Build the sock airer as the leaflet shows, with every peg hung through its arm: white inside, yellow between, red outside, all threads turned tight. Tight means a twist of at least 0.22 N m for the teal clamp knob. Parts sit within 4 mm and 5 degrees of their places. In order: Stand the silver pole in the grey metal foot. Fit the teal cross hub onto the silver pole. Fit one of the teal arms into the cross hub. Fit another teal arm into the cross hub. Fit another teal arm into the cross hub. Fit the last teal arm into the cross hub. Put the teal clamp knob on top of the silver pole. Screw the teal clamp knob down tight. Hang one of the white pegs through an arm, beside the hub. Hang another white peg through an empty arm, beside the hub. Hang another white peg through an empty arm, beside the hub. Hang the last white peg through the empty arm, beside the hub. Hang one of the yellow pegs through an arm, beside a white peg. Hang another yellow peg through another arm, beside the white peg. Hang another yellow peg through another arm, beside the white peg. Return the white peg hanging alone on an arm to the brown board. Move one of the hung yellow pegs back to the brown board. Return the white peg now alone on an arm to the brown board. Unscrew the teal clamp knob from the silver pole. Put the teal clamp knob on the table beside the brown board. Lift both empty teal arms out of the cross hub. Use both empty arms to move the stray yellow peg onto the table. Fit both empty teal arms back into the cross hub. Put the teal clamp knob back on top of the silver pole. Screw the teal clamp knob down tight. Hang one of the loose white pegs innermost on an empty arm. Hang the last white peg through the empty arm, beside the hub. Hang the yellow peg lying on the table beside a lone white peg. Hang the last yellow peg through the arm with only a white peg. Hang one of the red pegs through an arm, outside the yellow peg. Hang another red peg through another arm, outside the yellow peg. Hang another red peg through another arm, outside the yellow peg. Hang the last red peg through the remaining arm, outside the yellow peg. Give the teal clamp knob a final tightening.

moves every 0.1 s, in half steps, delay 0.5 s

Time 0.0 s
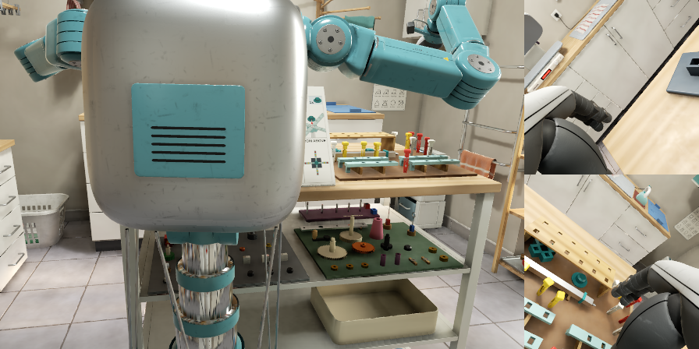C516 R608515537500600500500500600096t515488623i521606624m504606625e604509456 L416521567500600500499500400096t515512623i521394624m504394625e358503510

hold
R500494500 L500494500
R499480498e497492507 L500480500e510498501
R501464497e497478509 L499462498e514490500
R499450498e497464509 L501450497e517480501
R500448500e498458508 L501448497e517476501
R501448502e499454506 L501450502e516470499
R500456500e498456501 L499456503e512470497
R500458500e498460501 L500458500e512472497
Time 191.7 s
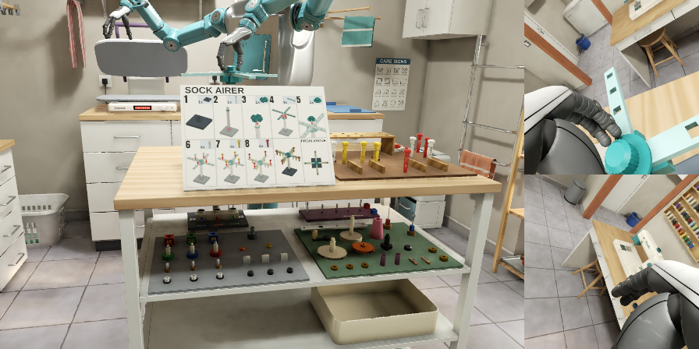C516 R335476729500600500441500419096t515488623i521606624m504606625e385476786 L471506616500600501571500570047t516484624i524423625m506422625e554429614

Lt500496500i500504500m500505500
L502500499502506499500t500496500m500505500
L500500500502520499500t500501500i500503501m500500499
L500502500500536500500i500503501
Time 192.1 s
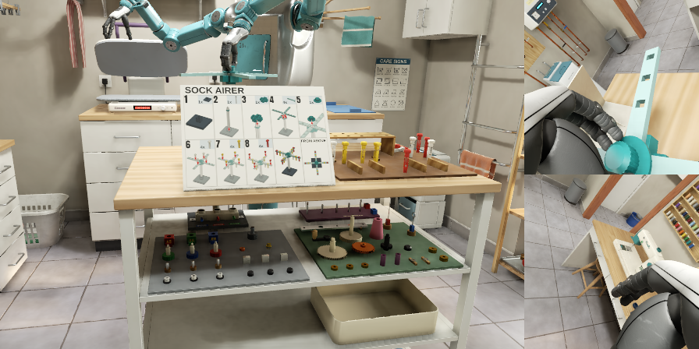C516 R335477729500600500441500419096t515488623i521606624m504606625e385476786 L470506616499600500532500595035t515479624i524428625m506429625e541429614

L500502500500556500500t500499499i500499500m500501499e554506495
L501500502500574500500t500492499i500501499m500504500
L501500502501590502500t501488498i499503499m500506499e584526496
L502502499501594502500t501485497i499506499m500508498
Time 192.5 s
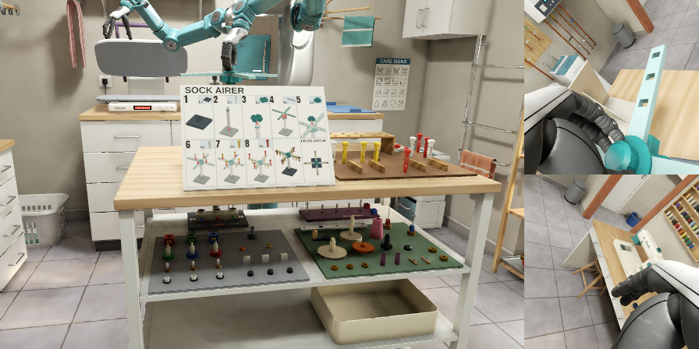C516 R335477729500600500441500419096t515488623i521606624m504606625e385476786 L470506616500600500531500595028t515476625i524432625m506434626e541428614

L502500499501586502500t499487497m500508497
L500500500500574500500
L499500498500568500500m500508497e514510500
L499500498501568502500t498488497e516540492
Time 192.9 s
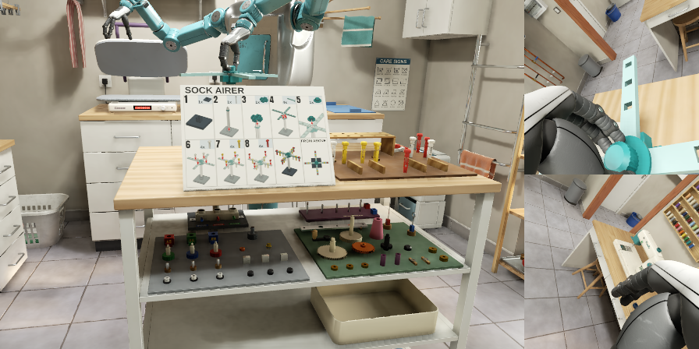C516 R335477729500600500441500419096t515488623i521606624m504606625e385476786 L470506616501600500564499577028t515476624i524433625m506434625e551430613

L499500498501568502500t497491498i500503499m500506498e510564486
L499500498500570500500t497489498i500504499m500507498e494576484
L500500500500584500500t497491498i500503499e479578483
L500500500500594500500
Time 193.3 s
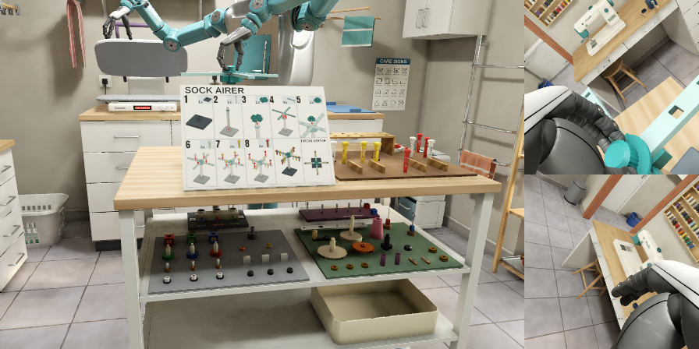C516 R335477729500600500441500419096t515488623i521606624m504606625e385476786 L471506616501600500597499526025t517474624i524434625m506434625e562432614

L500500500499592503500t498489497i499504499
L500500500499580503500t498488497m500508497e437516492
L500500500500562500500t498487497i499505499m500509497
L500500500499544498500
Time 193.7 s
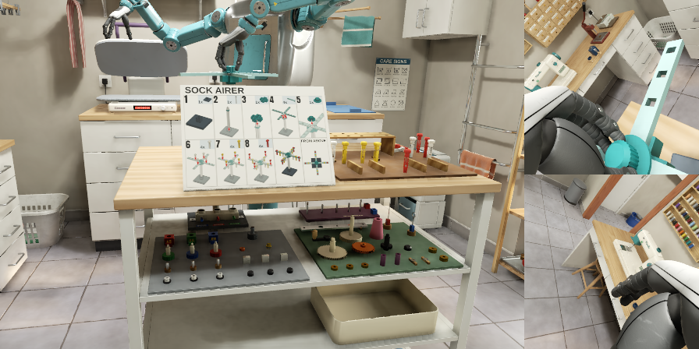C516 R335477729500600500441500419096t515488623i521606624m504606625e385476786 L470506616500600501597500477026t517475624i524434625m506434625e563444611

L498500501500524500500
Lt497492498i500503499m500507497
hold
Lt497490498
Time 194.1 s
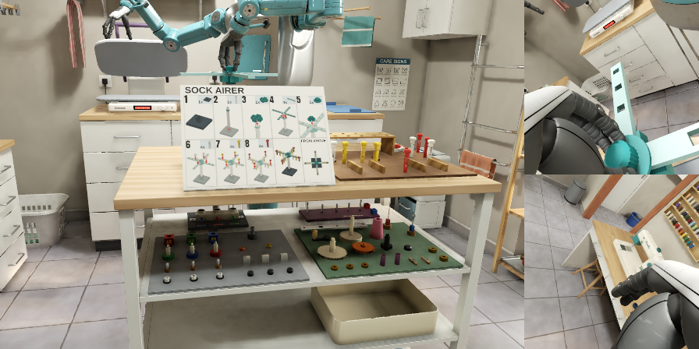C516 R335477729500600500441500419096t515488623i521606624m504606625e384476786 L471506616499600501565501424025t516474624i524434625m506434626e553453609

Lt498488497i499504499m499508497
L500500500500510500500t499479494i498508498m499512495
L502500499500524500500t500471490i498512496m499516493
L500500500500536500500
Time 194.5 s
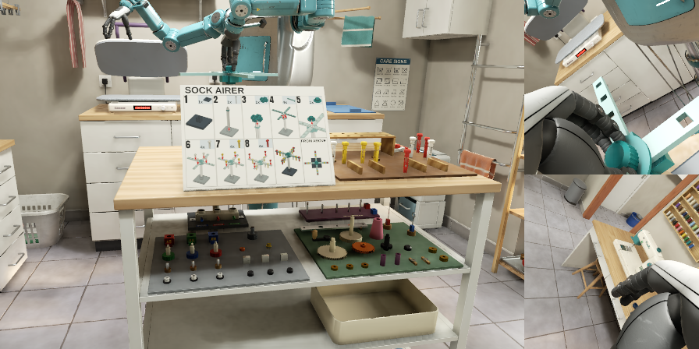C516 R335477729500600500441500419096t515488623i521606624m504606625e384476786 L470506616500600501548501412025t516475624i524434625m507434626e547454609

L500500500500542500500t499479494i499509498m500514495
L498500501500544500500t499480494i499508498
L500500500497546499500
L500500500497546499500e457492507
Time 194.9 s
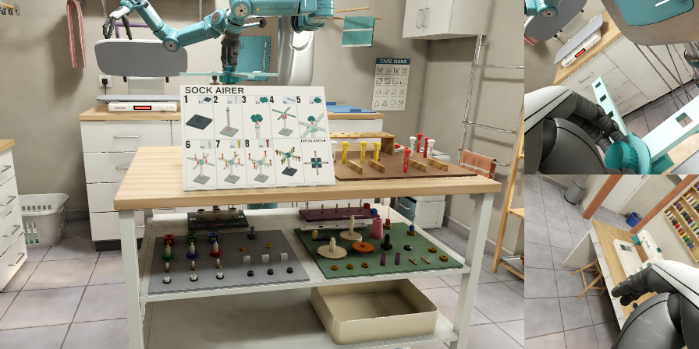C516 R335477729500600500441500419096t515488623i521606624m504606625e384477786 L470506616500600501546501411025t516474624i524434625m506434625e547454609

L500500500500544500500
L500500500500544500500
L500500500500544500500
L499500498499544498500
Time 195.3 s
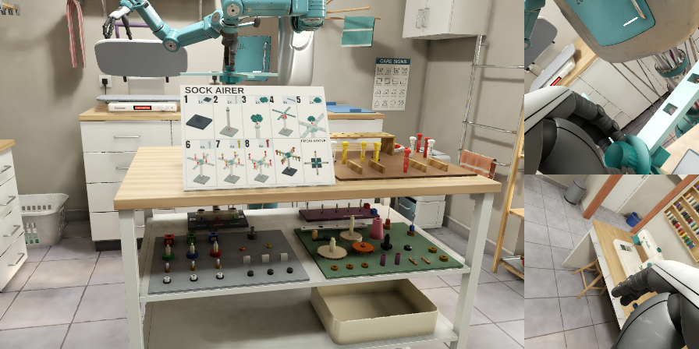C516 R335477729500600500441500419096t515488623i521606624m504606625e384477786 L470506616500600501519501402024t516474624i524435625m506434626e539455609

L499500498499544498500
L500500500500544500500t500476492i498509497m499515493e466488511
L500500500500544500500t500474491i498511496m499516492e469480511
L500500500498544501500t500471490i498512496m499518492e473476511
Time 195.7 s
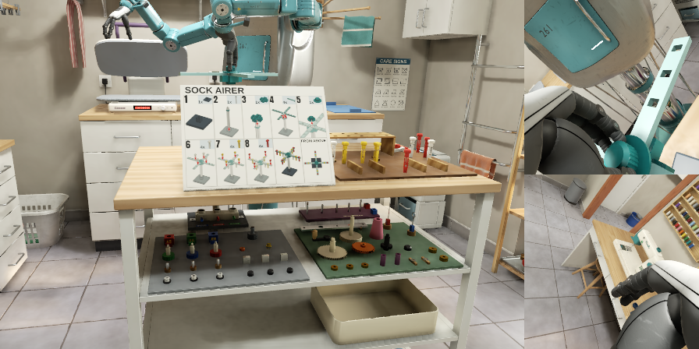C516 R335477729500600500441500419096t515488623i521606624m504606625e384476786 L471506616499600501487501401024t516474624i524435625m507434626e530454611

L498498501498542501500e475472512
L500498500500530500500
hold
hold
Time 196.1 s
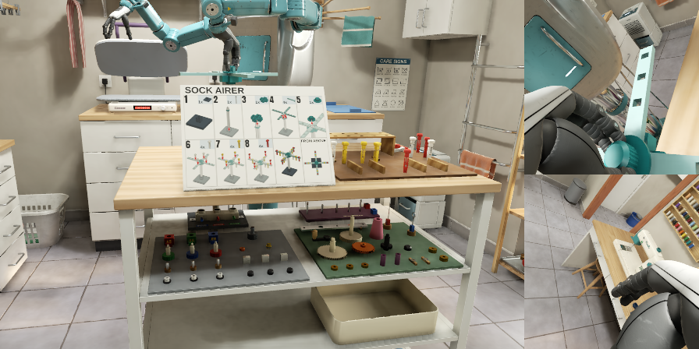C516 R335477729500600500441500419096t515488623i521606624m504606625e384476786 L471506616500600501456501410024t516474624i524435625m506434626e523454613

hold
Lt499479494i499508498m500512495
Lt500494499i500502500m500504499
Lt500501500i500499500m500499500
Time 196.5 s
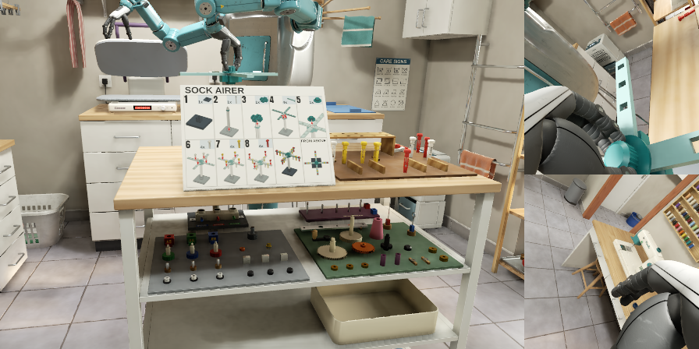C516 R335476729500600500441500419096t515488623i521606624m504606625e384476786 L470506616500600501433500426024t516474624i524435625m506435625e518449615

Lt500501500i500499500m500499500
Lt499502500i500498500m500498500
Lt499502500i500498500m500498500
Lt499504500i500495500m500494500
hold
Lt499501500
Lm500499500
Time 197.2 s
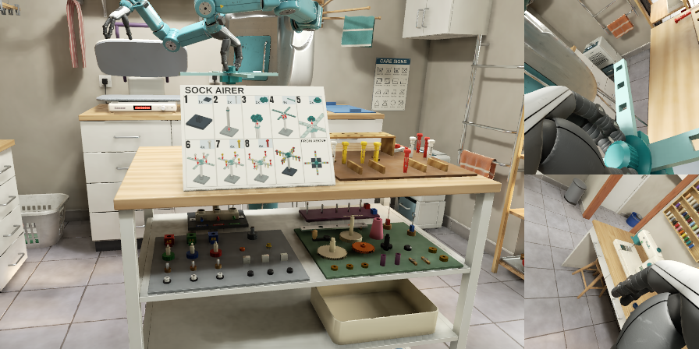C516 R335477729500600500441500419096t515488623i521606624m504606625e384476786 L471506616500600501432500427028t517476625i524433625m506433626e518449615

hold
hold
L500500500500480500500t500502500i500497500m500498500
L500500500500460500500t500506500i500494500m500495500
L500502500500450500500e528498488
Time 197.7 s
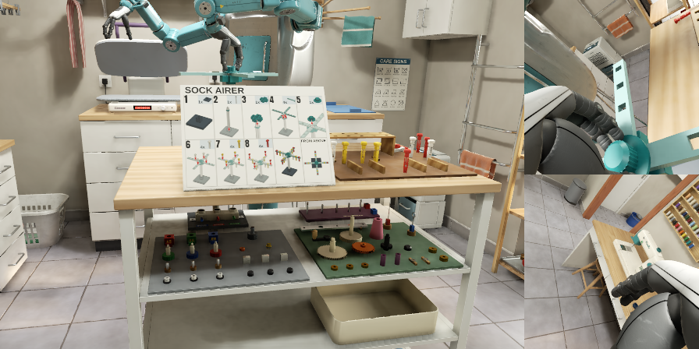C516 R335477729500600500441500419096t515488623i521606624m504606625e384476786 L471506616500600501432500427037t516479625i524428625m506427626e518449615

L500502500500448500500t500495500i500504500m500505500
L500500500500448500500i500505500m500506500
L500498500500448500500i500505500m500506499
L500498500500448500500t500494499i499505500m500506499
L502500499500452500500t500495500i500505500m500506500e544496490
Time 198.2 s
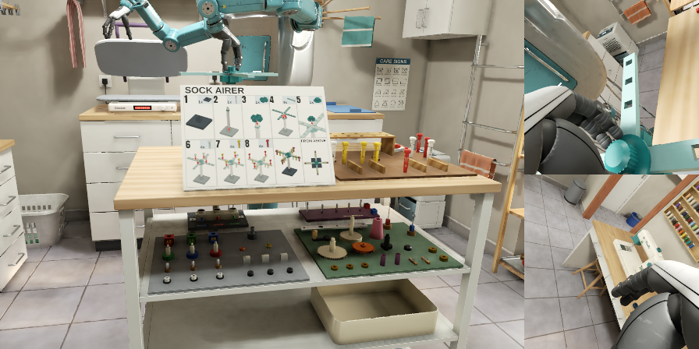C516 R335477729500600500441500419096t515488623i521606624m504606625e384476786 L470506616500600501447500415043t515482625i524424625m506424626e520450614

L502500499503470501500i500505500
L500500500501488502500t500501500i500501500m500501500
L498502501500498500500t501495498i499502499m500502498
L500500500500504500500t501489497i499504499m500504498
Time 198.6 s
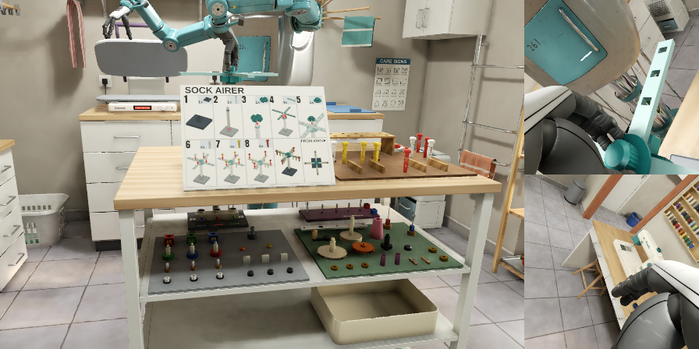C516 R335477729500600500441500419096t515488623i521606624m504606625e384477786 L470506616500600500482500402033t516476625i524428625m506429625e527450612

L500500500500524500500t501485497i499506499m500506498
L500500500500538500500t501487497i499506499
L498500501500530500500i499508498m500507498
L500500500
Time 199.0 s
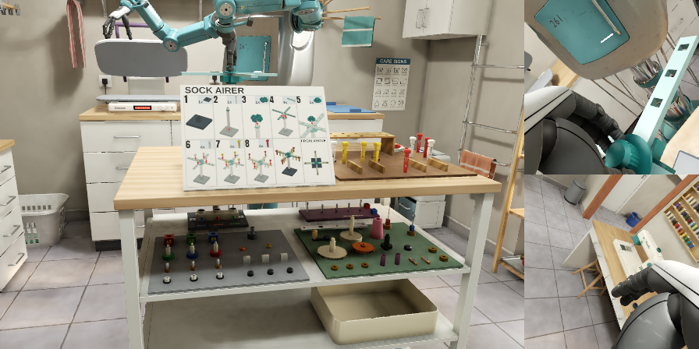C516 R335477729500600500441500419096t515488623i521606624m504606625e384477786 L471506616500600500501500400028t515476625i524432626m506433626e533449611

Lt499488497m500506498
Lm500505498
hold
hold
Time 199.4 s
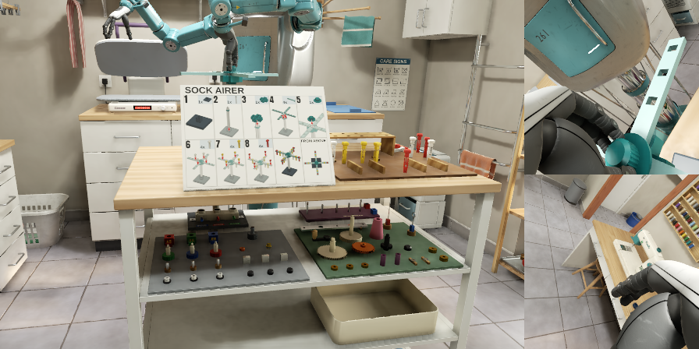C516 R335477729500600500441500419096t515488623i521606624m504606625e384477786 L470506616500600501483500401025t517473624i524431626m506433625e529450611

L500500500500516500500t499480494i499511497m500508497
L500500500500532500500t500472490i498515496m500512495e474492508
L500500500500542500500t499471489
L500500500500544500500i498516495m500512495
L500500500500544500500
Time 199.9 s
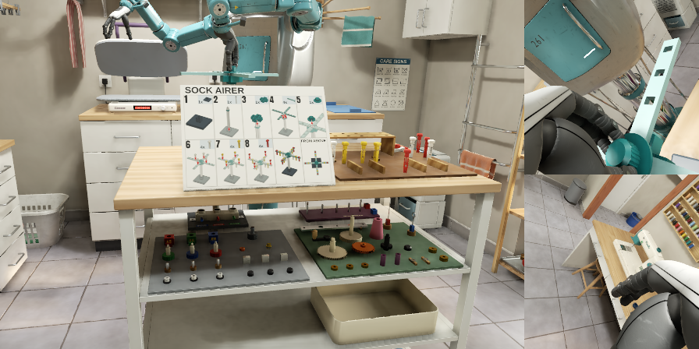C516 R335477729500600500441500419096t515488623i521606624m504606625e384477786 L471506616500600501481500402025t517473624i524432625m506434625e528450612

L502500499499546498500i499517495
L500500500497546499500
L500500500498546501500t496472489e478490510
L500500500500546500500
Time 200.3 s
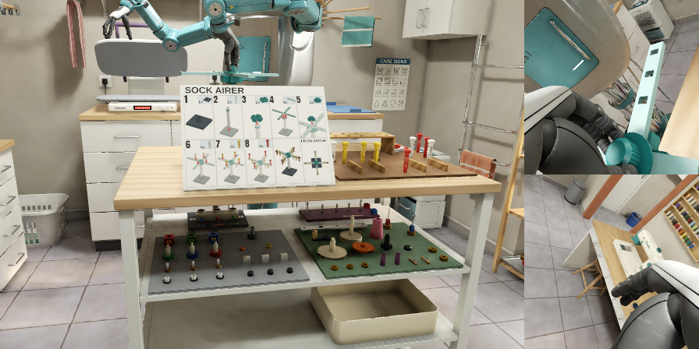C516 R335477729500600500441500419096t515488623i521606624m504606625e384477786 L470506616500600501463501407023t518472624i523432625m506435625e524449613

L502500499500546500500t493472489e482478512
L502500499500546500500
L502500499498546501500
L501498497498546501500t491472489m500509496e490486507
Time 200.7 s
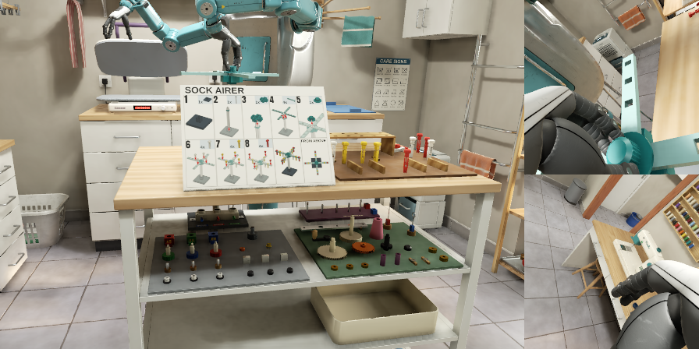C516 R335477729500600500441500419096t515488623i521606624m504606625e384477786 L470506616500600500436500423023t520472624i524432625m506436625e518450615

L501498497500546500500
L501500497500546500500
L501498497498542501500t489472489e496480505
L501498497498526501500
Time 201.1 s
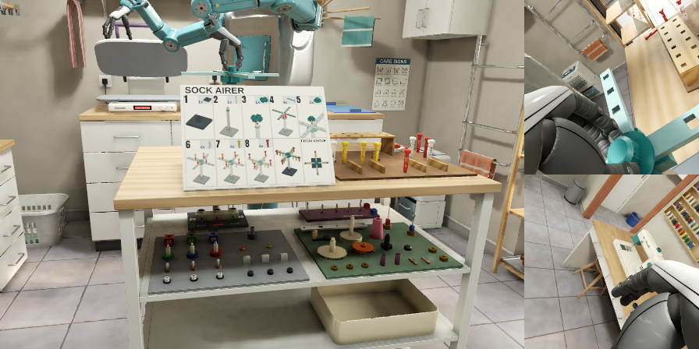C516 R334477729500600500441500419096t515488623i521606624m504606625e384476786 L470506616500600501415500447022t521472624i524431626m506437624e514446617

Lt486472489m500507497
hold
hold
Lt495486496i500510498m501503499
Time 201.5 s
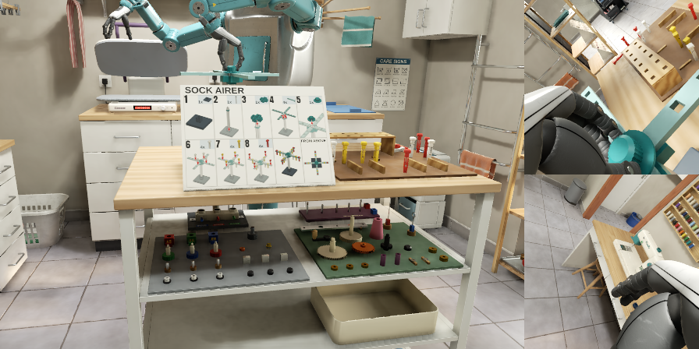C516 R335477729500600500441500419096t515488623i521606624m504606625e384477786 L470506616500600501403500476022t522472624i523431626m506438624e513445618

Lt501500500i501500500m501500500
Lt500501500i500499500m500499500
L502500496500504500500t498501500i500498500m500497500
L502500499t497501500i500498500m500497500
Lt498502500i500497500m500496500
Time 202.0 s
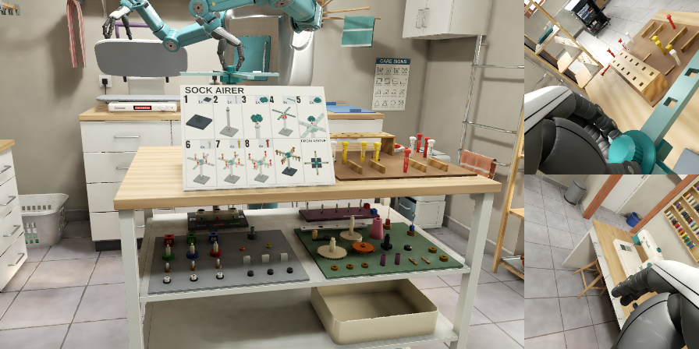C516 R335477729500600500441500419096t515488623i521606624m504606625e384476786 L470506616500600501401500486022t522472624i523430626m505439624e512443619

Lt495505500i500496500m500491501
Lt493505500i500498500m501489501
Lt493503500i501501500m501492501
Lt496500500i501503499m501498500
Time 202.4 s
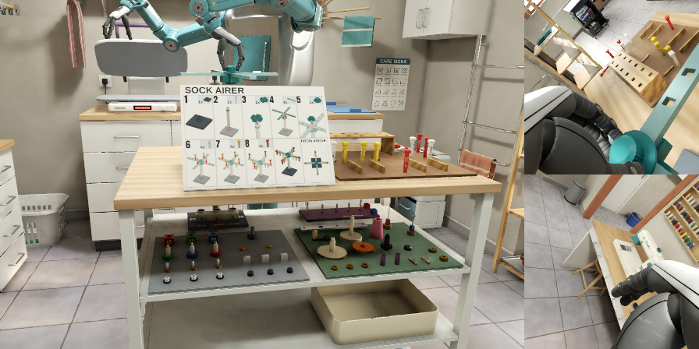C516 R335477729500600500441500419096t515488623i521606624m504606625e384476786 L470506616500600501401500487026t525475624i523429626m505438624e512442619

Lt498499500m500501500
hold
hold
hold
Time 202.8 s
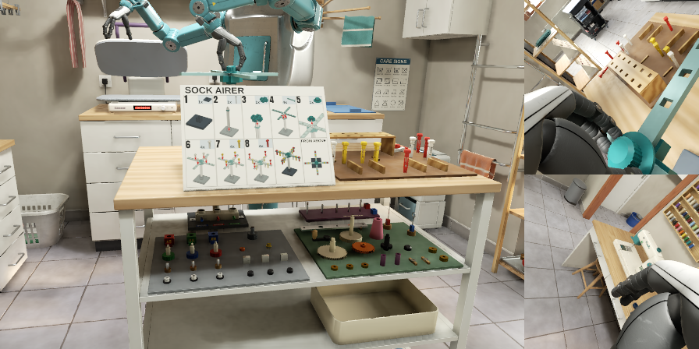C516 R335477729500600500441500419096t515488623i521606624m504606625e384477786 L471506616500600501401500488036t520479624i523425626m506430625e512442619

hold
hold
L500500500500480500500t499502500i500498500m500498500
L500500500500462500500
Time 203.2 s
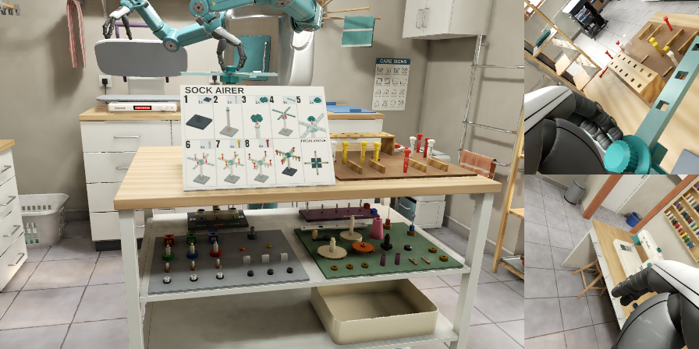C516 R335477729500600500441500419096t515488623i521606624m504606625e384477786 L471506616500600501401500488036t516479624i524428625m506427625e512442619

L500500500500452500500
L500500500500452500500t500501500e505504497
L502500499500452500500
L500500500500456500500
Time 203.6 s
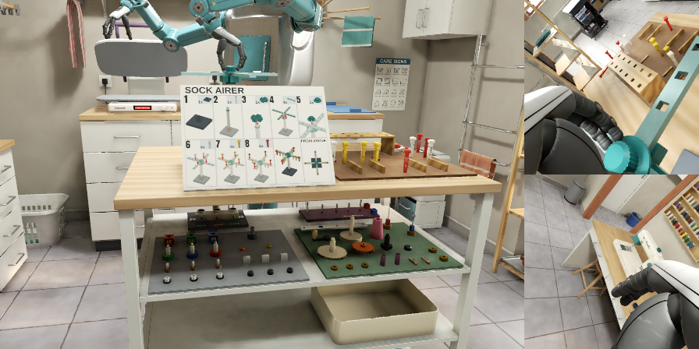C516 R335477729500600500441500419096t515488623i521606624m504606625e384477786 L470506616500600501401500487036t516479624i524428625m506428625e512442619

L500500500500472500500
hold
hold
Lt500497500i500502500m500502500
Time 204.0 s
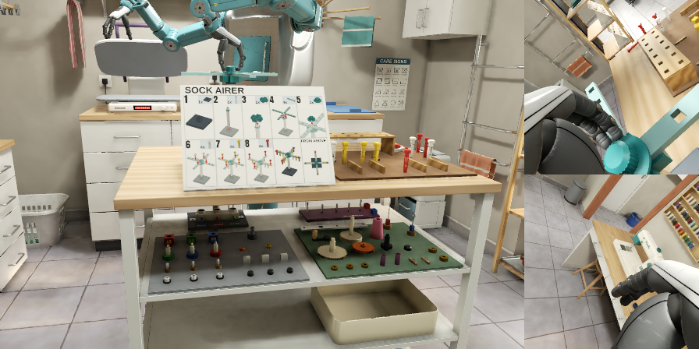C516 R335477729500600500441500419096t515488623i521606624m504606625e384477786 L470506616500600500411500454040t515480624i524426625m506426625e513444618

Lt500495500i500504500m500505500
Lt500495500
Lt500495500i500504500m500505500
Lt500496500i500504500m500505500
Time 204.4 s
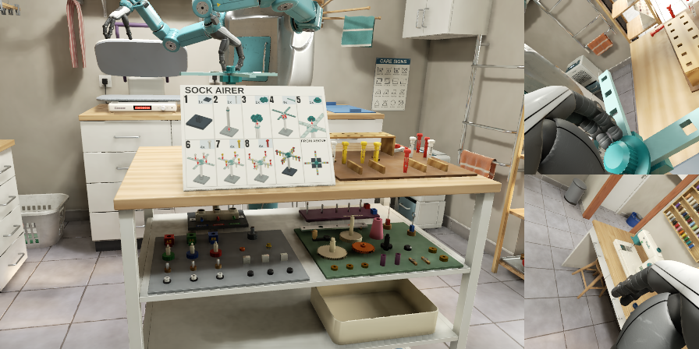C516 R335477729500600500441500419096t515488623i521606624m504606625e384477786 L471506616500600500420500440040t515481624i524426625m506426625e515445617

Lt500499500i500504500m500505500
Lt500501500i500504500m500499500
Lt500498499i500499500m500501499
Lt501489498i499502500m500504499
Lt501481495i499505498m500508497
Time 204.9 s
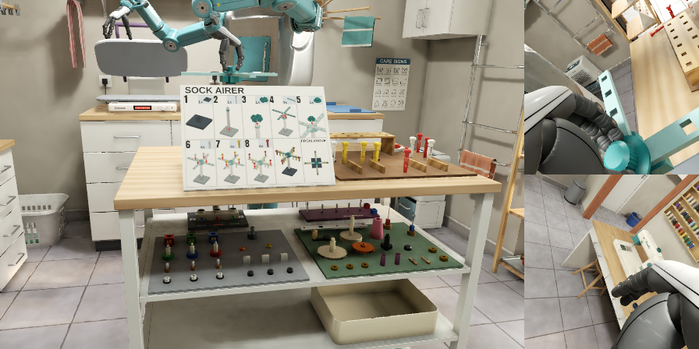C516 R335477729500600500441500419096t515488623i521606624m504606625e384477786 L471506616500600500420500440030t515476624i524430625m506430625e515445617

Lt501484496
Li499507498m500508497
hold
L500500500
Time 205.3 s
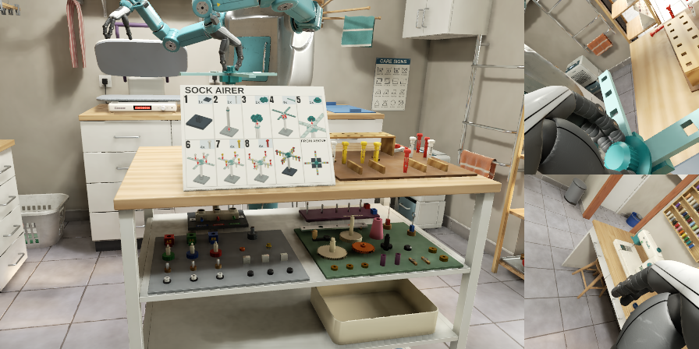C516 R335477729500600500441500419096t515488623i521606624m504606625e384477786 L471506616500600500420500440029t515476624i524432625m506432625e515445617

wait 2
L500500500500516500500
L500500500500532500500
L500500500500540500500e490490507
L500500500500542500500t500485496i499508498m499508497
L500500500500542500500t498483495i499509498m500508497
L500500500500540500500t496481494i499510497m500509497
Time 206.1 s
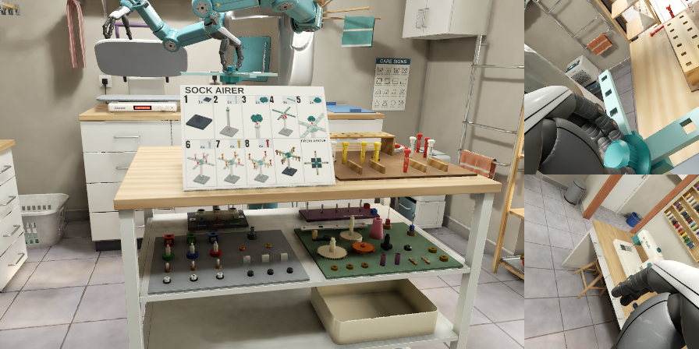C516 R335477729500600500441500419096t515488623i521606624m504606625e384477786 L471506616500600500419500441026t515473624i524432625m507432625e515445617

L501500497500542500500t494480494i499511497
L500500500500540500500i499508498e496484505
L500500500500524500500t494481494
hold
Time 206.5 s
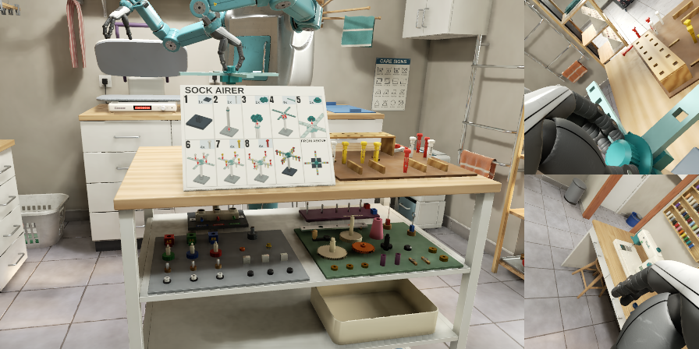C516 R335477729500600500441500419096t515488623i521606624m504606625e384476786 L470506616500600501406500466025t520473624i523432625m506434625e513444618

L500500500500502500500t492482494m500510496
hold
hold
Lt495491497i500504499m501505498
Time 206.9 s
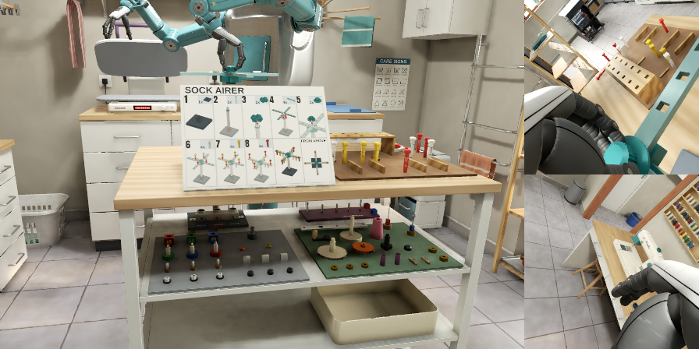C516 R335477729500600500441500419096t515488623i521606624m504606625e384477786 L470506616500600501400500493022t520472624i523434625m506434625e513442619

Lt501500500i500499500m501500500
Lt500501500m500499500
Lt500501500i500498500m500498500
Lt499502500i500498500m500498500
Lt499502500i500497500m500497500
Lt499503500
hold
Lt497503500i500499500m500499500
Lt496502500i500498500
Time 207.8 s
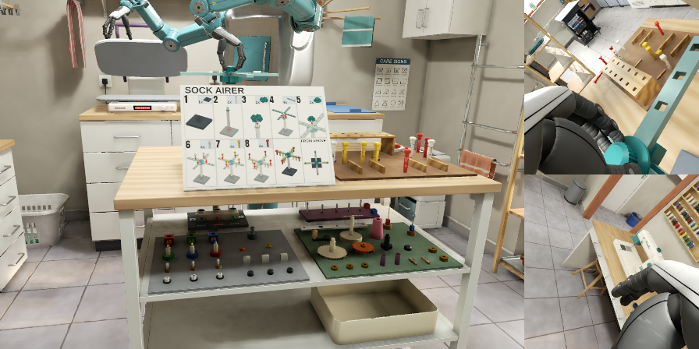C516 R335477729500600500441500419096t515488623i521606624m504606625e384477786 L470506616500600501400500494026t522474624i524433625m506431625e512441619

Lt496502500m501499500
Lt497501500
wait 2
L500500500500486500500t499503500i500497500m500498500
L500500500500466500500
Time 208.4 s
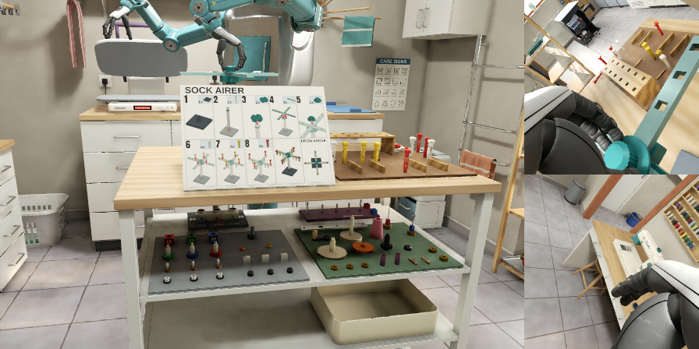C516 R335477729500600500441500419096t515488623i521606624m504606625e384477786 L470506616500600501400500495033t519477624i524430625m506429625e512441619

L500500500500446500500
L500500500500430500500m500499500
L500500500500416500500e519512489
L500500500500408500500
